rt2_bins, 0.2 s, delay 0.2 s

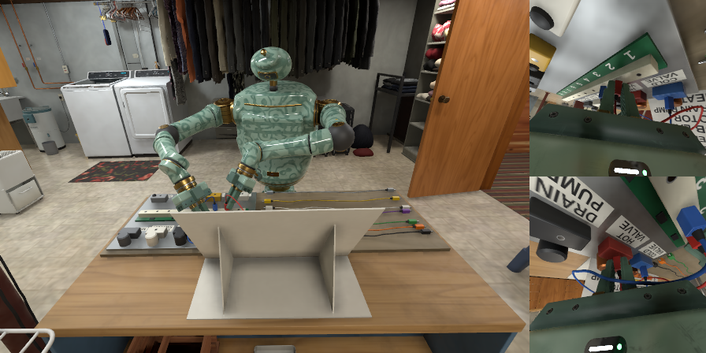R 647 -104 67, 22 55 -81, -93 37 0, 12. L 532 -79 66, 44 -39 -81, 66 75 0, 12. Base. Camera 1231 244 537, -87 -23 -43, -24 97 -3

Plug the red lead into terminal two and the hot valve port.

0 128 128 129 128 128 128 255 128 128 128 128 128 128 255 128 128 128
